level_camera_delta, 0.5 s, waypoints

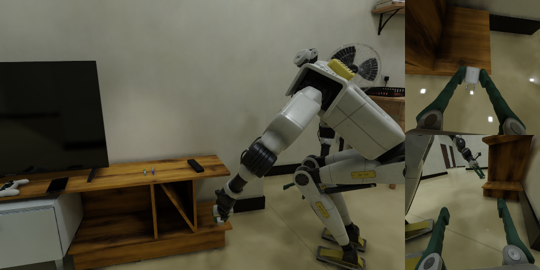R 581 765 1464, -79 12 -60, -62 -8 78, 124. L 78 783 1202, -7 78 63, 99 0 11, 34. Camera 988, -1 24 97, 100 3 0

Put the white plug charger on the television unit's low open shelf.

R500500500500500500500 L468539578493500500490
